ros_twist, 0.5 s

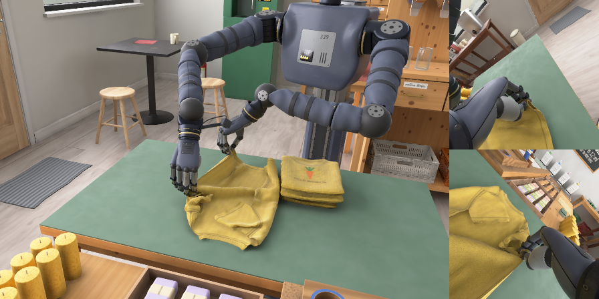R 679 -78 39, 0 0 -100, 83 56 0, 0, tips 14 51 120, 21 59 127, 3 57 126, -13 49 122, -28 51 109. L 440 -113 63, -1 2 -100, -51 86 3, 0, tips 13 -50 120, 25 -55 125, 3 -57 126, -13 -49 122, -28 -51 110. Base. Camera 1354 510 583, -74 -52 -43, -59 80 3

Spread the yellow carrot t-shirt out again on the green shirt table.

right_twist: {linear: {x: 0.008, y: -0.022, z: -0.001}, angular: {x: 0.00, y: 0.00, z: 0.02}}
right_gripper: {position: 0.000}
right_thumb: {thumb_x: 0.000, thumb_y: 0.000, thumb_z: 0.000}
right_index: {index_x: 0.000, index_y: 0.000, index_z: 0.000}
right_middle: {middle_x: 0.000, middle_y: 0.000, middle_z: 0.000}
right_ring: {ring_x: 0.000, ring_y: 0.000, ring_z: 0.000}
right_little: {little_x: 0.000, little_y: 0.000, little_z: 0.000}
left_twist: {linear: {x: 0.001, y: -0.026, z: -0.008}, angular: {x: -0.04, y: -0.02, z: 0.02}}
left_gripper: {position: 0.000}
left_thumb: {thumb_x: 0.000, thumb_y: 0.000, thumb_z: 0.000}
left_index: {index_x: 0.000, index_y: 0.000, index_z: 0.000}
left_middle: {middle_x: 0.000, middle_y: 0.000, middle_z: 0.000}
left_ring: {ring_x: 0.000, ring_y: 0.000, ring_z: 0.000}
left_little: {little_x: 0.000, little_y: 0.000, little_z: 0.000}
cmd_vel: {linear: {x: 0.000, y: 0.000}, angular: {z: 0.000}}
